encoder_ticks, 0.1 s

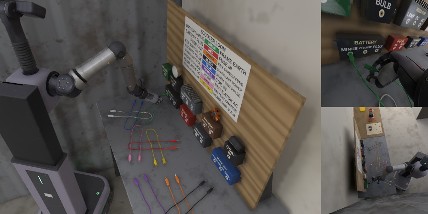R joints 131 40 -21 110 34 47 32, 407 -511 76, 55 -20 -81, -26 -96 6, 2, tips 15 27 90, 16 47 92, 5 37 56, -8 35 50. Torso joints 798. Base. Camera -786 -793 1062, 74 17 -65, 22 -98 0
3540,2507,1808,3298,2439,2578,2412,2,15,27,90,16,47,92,5,37,56,-8,35,50,798,0,0,2048

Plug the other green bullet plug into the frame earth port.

3622,2384,1824,3360,2730,2585,2327,0,16,33,88,17,41,89,5,38,54,-8,35,49,798,0,0,2048
